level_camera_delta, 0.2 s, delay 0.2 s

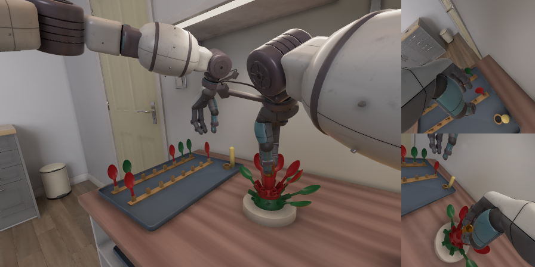R 155 190 453, 0 100 1, 36 -1 93, 17, tips 22 39 153, 33 75 155, 9 78 154. L 18 159 764, 11 99 -12, 70 -16 -69, 37, tips 21 -29 153, 34 -87 155, 9 -87 155. Base. Camera 323, -2 23 97, 100 7 0

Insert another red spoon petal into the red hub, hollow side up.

R500504500499500500485t502519494i499492497m500492497 L489536529515491512501t500500500i500499499m499499500
